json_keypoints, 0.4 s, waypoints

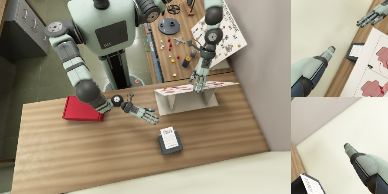R 513 20 952, 58 40 -71, 58 41 70, 24, tips 46 87 62, 22 118 84, 4 129 86, -15 122 82. L 458 300 1119, 0 0 -100, -82 57 -1, 24, tips 47 -87 63, 22 -118 84, 4 -129 85, -14 -122 82. Base. Camera 666 -89 1754, -32 17 -93, 43 90 2
{"right": {"points": [443.5, -28.4, 1037.2, 500.0, 11.2, 936.6, 525.3, 29.2, 967.4], "thumb": [46.4, 87.1, 62.4], "index": [22.1, 118.1, 84.5], "middle": [3.9, 128.8, 85.9], "ring": [-14.6, 122.0, 82.0]}, "left": {"points": [457.2, 300.7, 1238.9, 439.8, 313.0, 1118.8, 475.7, 287.8, 1119.0], "thumb": [46.5, -87.3, 62.6], "index": [22.1, -118.2, 84.4], "middle": [3.7, -129.3, 85.4], "ring": [-14.3, -121.7, 81.7]}, "base": [0.0, 0.0, 0.000]}

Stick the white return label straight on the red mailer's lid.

{"right": {"points": [441.1, -31.1, 1037.9, 497.6, 8.8, 937.5, 522.9, 26.7, 968.3], "thumb": [46.5, 87.1, 62.5], "index": [22.1, 120.2, 81.5], "middle": [3.7, 128.2, 85.7], "ring": [-14.6, 122.1, 82.2]}, "left": {"points": [454.7, 297.7, 1240.6, 437.4, 310.6, 1120.4, 473.8, 285.1, 1120.7], "thumb": [46.7, -87.7, 62.7], "index": [22.9, -120.1, 81.6], "middle": [4.3, -129.1, 84.9], "ring": [-14.4, -121.7, 81.7]}, "base": [-1.1, -1.1, -0.001]}
